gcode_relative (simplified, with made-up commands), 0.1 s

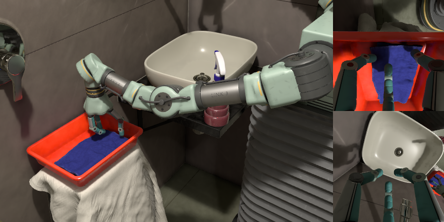R 591 -199 1097, 0 0 -100, 0 100 0, 30, tips 0 -23 147, 20 12 147, -20 12 147. L 630 369 729, -5 -1 -100, -84 -53 5, 54, tips 0 63 147, 34 -20 147, 2 1 138. Camera -185 1056 1482, 52 -66 -54, -79 -61 -1

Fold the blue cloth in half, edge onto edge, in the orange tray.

T1 G91 G1 X0.0 Y0.0 Z0.0 A0.0 B0.0 C0.0 S30.4
T2 G91 G1 X5.2 Y0.6 Z-3.4 A0.0 B0.1 C-0.4 S53.5
